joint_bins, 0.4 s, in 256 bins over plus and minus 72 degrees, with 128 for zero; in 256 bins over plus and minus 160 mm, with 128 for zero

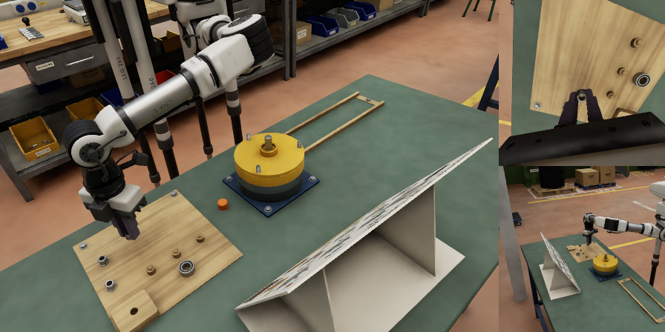R joints 12 103 103 88 77 78 -37, 576 -459 61, 1 1 -100, 86 50 1, 16. Torso joints 650. Base. Camera 1119 -533 591, -63 46 -63, 64 76 -8

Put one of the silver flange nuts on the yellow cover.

99 137 118 150 122 131 91 16 127 128 128 128
